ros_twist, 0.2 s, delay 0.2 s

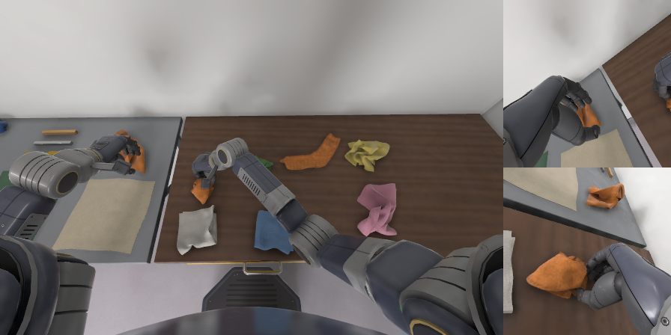R 469 164 816, -3 2 -100, 45 89 0, 24, tips 15 27 124, 21 66 125, 4 66 125, -12 67 121, -27 69 110. L 435 341 983, 20 0 -98, -98 -2 -20, 40, tips 15 -19 125, 21 -74 125, 4 -74 125, -12 -75 122, -27 -77 109. Base. Head 0 57. Camera 101 2 1471, 54 0 -84, 0 -100 0

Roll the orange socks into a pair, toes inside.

right_twist: {linear: {x: 0.000, y: 0.000, z: 0.000}, angular: {x: 0.00, y: 0.00, z: 0.00}}
right_gripper: {position: 0.016}
right_thumb: {thumb_x: 0.001, thumb_y: 0.024, thumb_z: -0.003}
right_index: {index_x: 0.000, index_y: -0.023, index_z: -0.003}
right_middle: {middle_x: 0.000, middle_y: -0.020, middle_z: -0.002}
right_ring: {ring_x: 0.000, ring_y: -0.020, ring_z: 0.000}
right_little: {little_x: 0.000, little_y: -0.024, little_z: 0.000}
left_twist: {linear: {x: 0.000, y: 0.000, z: 0.000}, angular: {x: 0.00, y: 0.00, z: 0.00}}
left_gripper: {position: 0.040}
left_thumb: {thumb_x: 0.000, thumb_y: 0.000, thumb_z: 0.000}
left_index: {index_x: 0.000, index_y: 0.000, index_z: 0.000}
left_middle: {middle_x: 0.000, middle_y: 0.000, middle_z: 0.000}
left_ring: {ring_x: 0.000, ring_y: 0.000, ring_z: 0.000}
left_little: {little_x: 0.000, little_y: 0.000, little_z: 0.000}
cmd_vel: {linear: {x: 0.000, y: 0.000}, angular: {z: 0.00}}
head: {pan: 0.00, tilt: 0.00}
